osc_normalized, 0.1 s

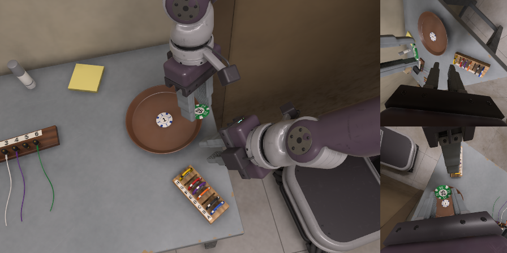R 565 -171 165, 6 27 -96, 85 49 19, 38. L 564 -87 138, 48 -43 -76, -18 80 -57, 24. Camera 651 114 727, -10 -40 -91, -95 32 -4

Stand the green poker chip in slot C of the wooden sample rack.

[-0.015, 0.014, 0.017, 0.015, 0.024, -0.043, 0.25, -0.024, -0.022, 0.042, -0.107, -0.018, -0.033, 0.49]
